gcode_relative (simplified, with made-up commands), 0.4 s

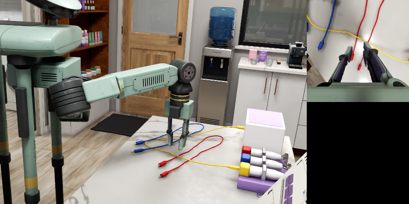R 614 -135 931, 1 0 -100, 93 -36 0, 30. Base. Camera 563 -1157 1375, -3 96 -29, 100 5 5

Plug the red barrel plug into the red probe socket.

G91 G1 X-29.1 Y-26.3 Z-19.6 A0.2 B0.3 C-12.4 S30.3
